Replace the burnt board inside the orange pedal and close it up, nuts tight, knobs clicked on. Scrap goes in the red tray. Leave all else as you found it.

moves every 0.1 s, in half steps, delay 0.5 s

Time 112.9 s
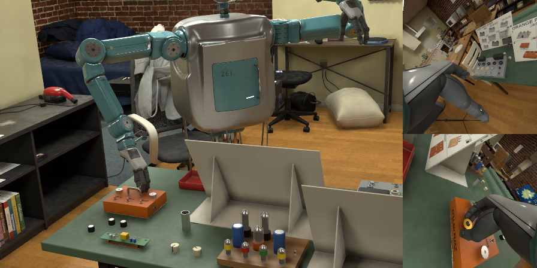C518 R434686687500600500547500412028t515525624i524567625m507568625e394577733 L626578740500600500459500591096t515512623i521394624m504394625e646574812

R497504501500460500500t500509497i500494498m499494498
R496504500499460502500t500510498m500494499e483536536 Le500504496
R496504500501456498500t500508498i500496499m500496499
R495504502503430495500e496536511 Le501506494
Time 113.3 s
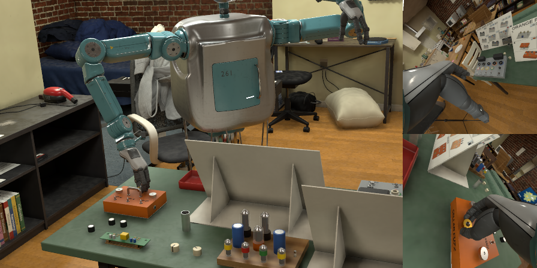C518 R434686687500600500551500414023t516528625i524564626m507568625e394577733 L626578740500600500459500591096t515512623i521394624m504394625e646574812

R496504503505394491500t498509498i499496500m500496499
R504506500501366485500t498507498e527536451
R506506501498356483500
R505506498499370490500e550534420
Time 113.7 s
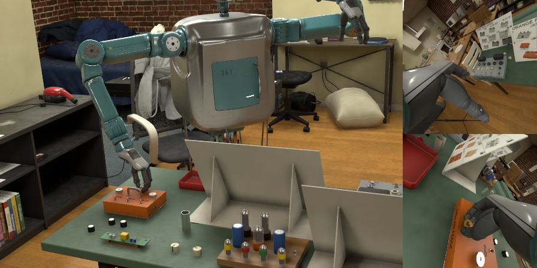C518 R434686687497600499570501429018t518531624i524562624m506565625e392581736 L626578741500600500459500591096t515512623i521394624m504394625e646575811

R504504502500390500500t501508497m500495498
R502504501499396502500t501509498i499496499m500497499
R501504503500398500500
R502504501502398501500
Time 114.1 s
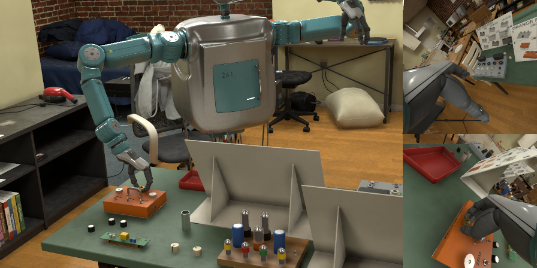C518 R433686687496600502595504468018t517533623i524566625m506567625e394584734 L626578740500600500459500591096t515512623i521394624m504394625e646574812

R502504501502398501500t500511497
R502504501500398500500e548502458
R504504502500402500500 Le500506496
R503504504502434501500
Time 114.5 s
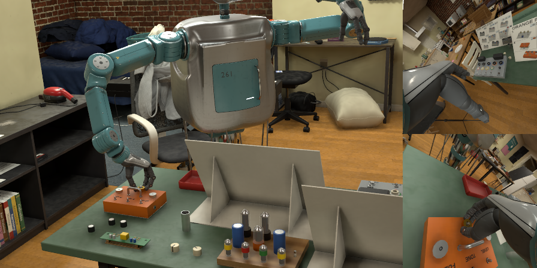C518 R433686686500600499580500560018t517531624i524563625m506565625e406591718 L626578740500600500459500591096t515512623i521394624m504394625e646574812

R503504504503474499500
hold
hold
Rt500508498i499497499
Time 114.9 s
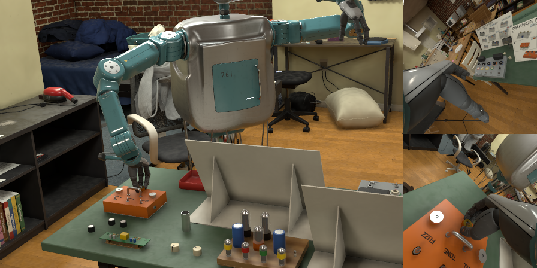C518 R433686686500600499519501598018t517531624i524563625m506565625e415592709 L626578740500600500459500591096t515512623i521394624m504394625e646574812

R502502505501502498500t500503500i500499500m500499500
R502496505501506498500t500499500i500501500m500501500
R503490504501512498500t500499500
R501484503501524498500t500499500i500502500m500502500
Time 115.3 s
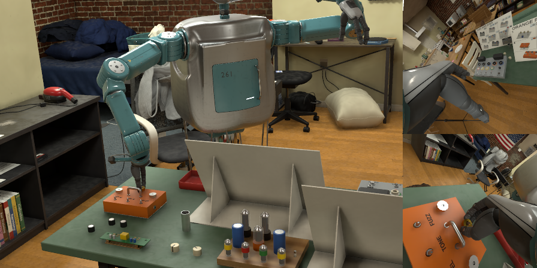C518 R433686686500600500499500600018t517531624i524563625m506565625e416592708 L626578740500600500459500591096t515512623i521394624m504394625e646574811

R501484503500538500500t500499499i500503500m500503500
R501490503500564500500t500497500i500505500m500504500
R499498502501588498500t499496500m500502500
R497500501501600498500m500501500
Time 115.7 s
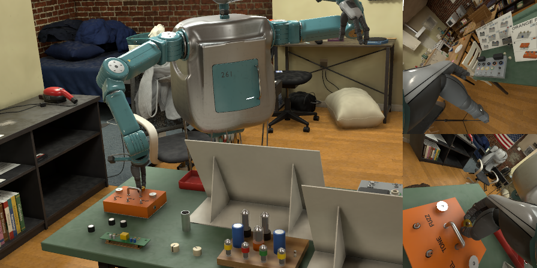C518 R433685686500600500502500600021t517529624i524564625m506566625e415591709 L626578740500600500459500591096t515512623i521394624m504394625e646574811

R498500499500602500500t499498500
R500500500498602499500
R501500503498602499500
R499500502498602499500
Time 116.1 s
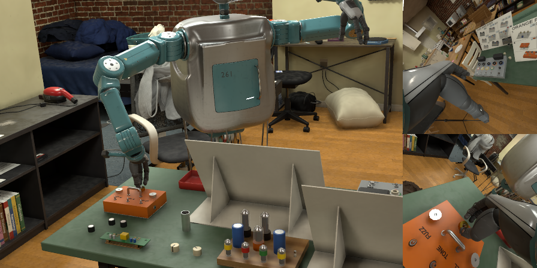C518 R434683687499600500539500592027t517527624i524568625m506569625e409590714 L626578740500600500459500591096t515512623i521394624m504394625e646574811

R500498500499602497500
R502498501499602497500
R501500503500596500500
R499500502500566500500
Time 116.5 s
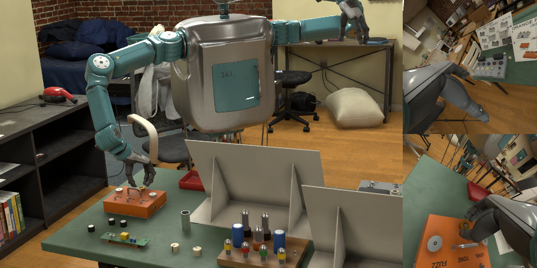C518 R433683687499600500591501541030t516525624i524570625m506569625e399588726 L626578740500600500459500591096t515512623i521394624m504394625e646574811

R500498500498532499500
R503498499498514499500
R502500501500510500500
R500500500500510500500
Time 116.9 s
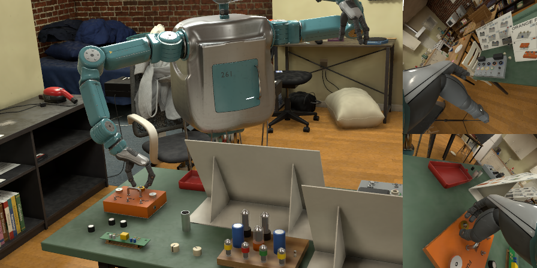C518 R433683687500600501594500467030t516524624i524570625m506569625e392582738 L626578740500600500459500591096t515512623i521394624m504394625e646574811

R500500500500510500500
R500500500500510500500
R500500500500510500500
R500500500500510500500
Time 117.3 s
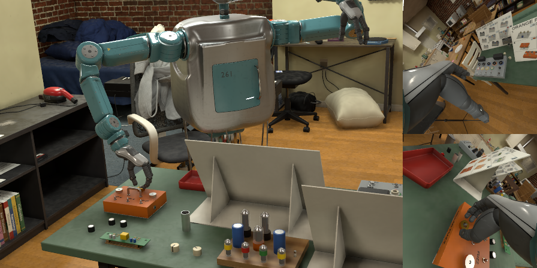C518 R433683687500600500583500445030t516524624i524570625m506569625e391581740 L626578740500600500459500591096t515512623i521394624m504394625e646574811

R500500500500512500500
R500500500500512500500
R502500501500510500500
R500500500500510500500
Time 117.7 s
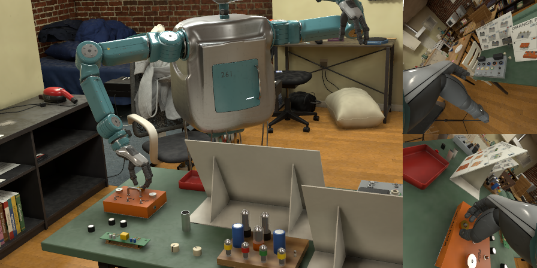C518 R433683687500600500579500438030t516524624i524570625m506569625e391580740 L626578740500600500459500591096t515512623i521394624m504394625e646574811

R500500500500510500500
R502500501500510500500
R500500500500512500500
R498500499500512500500
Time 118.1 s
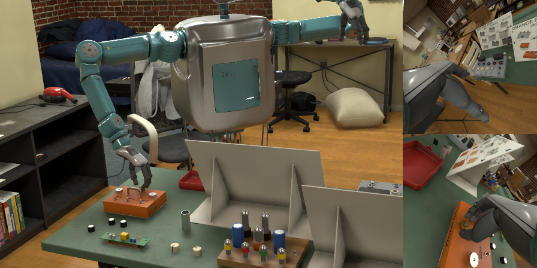C518 R433683687500600501573500432030t516524624i524570625m506569625e391579740 L626578740500600500459500591096t515512623i521394624m504394625e646574811

R500500500500512500500
R502504501500514500500
R502510501500520500500e514488471 Le502500501
R503514499500524500500
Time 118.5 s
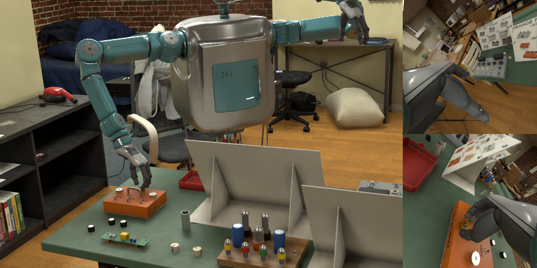C518 R434683687500600501568500426030t516524624i524570625m506569625e391578739 L626578740500600500459500591096t515512623i521394624m504394625e646574811

R502516501500524500500
R501516503500518500500
R500510500499510502500
hold
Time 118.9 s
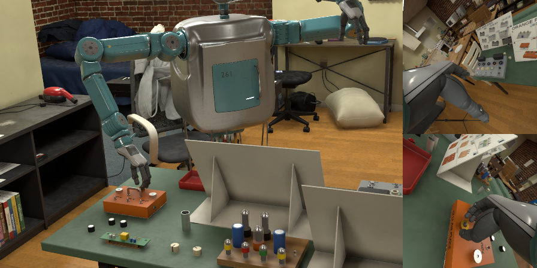C518 R433683687500600500560500420030t516524624i524570625m506569625e393576736 L626578740500600500459500591096t515512623i521394624m504394625e646574811

hold
Rt499499500
hold
Ri500501500e496506507 Le502500501
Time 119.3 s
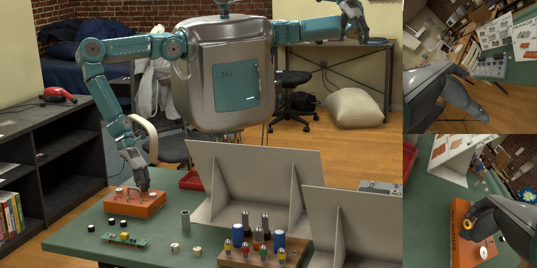C518 R434686687500600500547500412030t516524624i524570625m506569625e394577733 L626578740500600500459500591096t515512623i521394624m504394625e646574811

R499502502500500500500
Rt500499501e495508509 Le500498500
hold
hold
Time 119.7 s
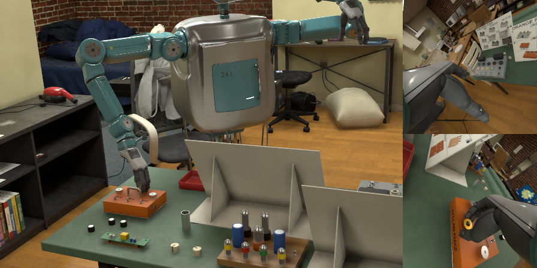C518 R434686687500600500547500412030t515524624i524569625m506569625e394577733 L626578740500600500459500591096t515512623i521394624m504394625e646574811

Re493508508
R500504500
hold
hold
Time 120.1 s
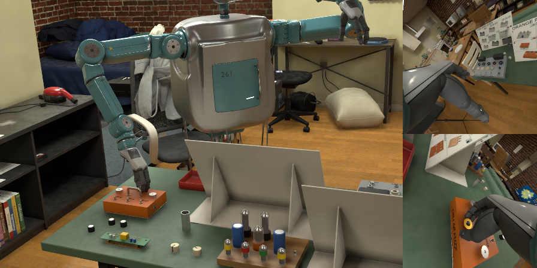C518 R434686687500600500546500411031t515524624i524570625m506569625e393578735 L626578740500600500459500591096t515512623i521394624m504394625e646574811

R500504500500498500500t499501500m500499500
Rt500506500i500496500m500495500
R500504500500496500500
R500504500500496500500t500506499i500496500m500501500
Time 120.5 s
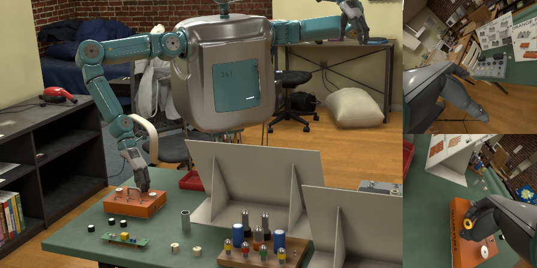C518 R434686687500600500547500411031t515524625i524570625m506569625e393579736 L626578740500600500459500591096t515512623i521394624m504394625e646574811

R500504500500494500500t500506499i500496500m500501499
R500504500500492500500i500495500
R501504498498486499500t500503499i500499499m500497499
R500504500500480500500t500506498i499498499m500495499
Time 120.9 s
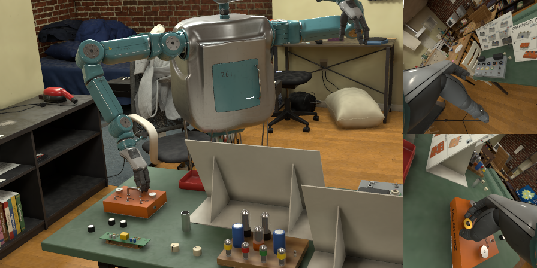C518 R434686687500600500547500412028t515525625i524568625m506568625e392579736 L626578740500600500459500591096t515512623i521394624m504394625e646574811

R500504500500478500500t500510497i499497499m500494499
R500502500500478500500i499496499
R500502500500478500500
R500502500500476500500
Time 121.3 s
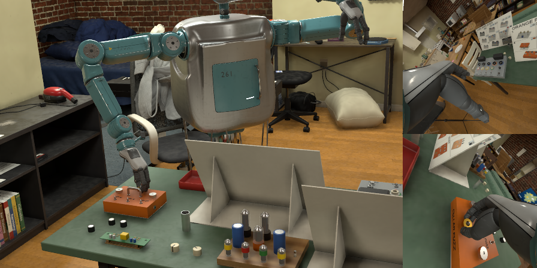C518 R434686687500600500552500415022t516530624i524565626m506569625e392579736 L626578740500600500459500591096t515512623i521394624m504394625e646574811

R499502502501476498500t499509498m500496499e496514511 Le499498502
R499502502501476498500t499508498
R500504500500470500500t499509497
R500504500500442500500t498505499i500498500m500497499
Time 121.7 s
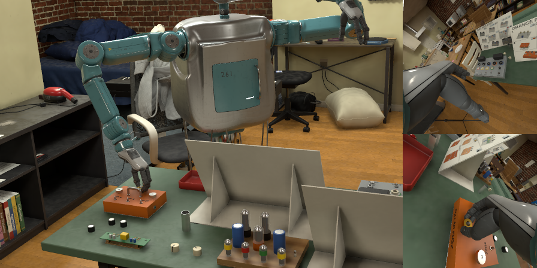C518 R434686687499600500566501425019t516531624i523564625m506566625e392580737 L626578740500600500459500591096t515512623i521394624m504394625e646574811

R498502499500414500500t498506499
R498502499500400500500t498508498i500497500m500496499e526520448
R501504498500398500500t499509497i500497499 Le499500502
R501504498500398500500m500495498e545522429
